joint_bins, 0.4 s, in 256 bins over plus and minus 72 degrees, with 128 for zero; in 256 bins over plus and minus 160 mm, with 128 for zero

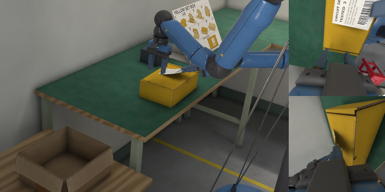R joints -38 -21 110 -43 -32 145, 453 -28 121, 89 23 -40, -41 1 -91, 0. L joints -14 18 96 -1 -113 -76, 526 104 147, 3 0 -100, -100 0 -3, 52. Torso joints 741. Base. Camera -252 1582 870, 43 -78 -46, -85 -52 8

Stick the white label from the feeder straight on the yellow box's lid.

126 127 123 111 132 145 41 128 128 128 128 128 128 141 128 128 128 128
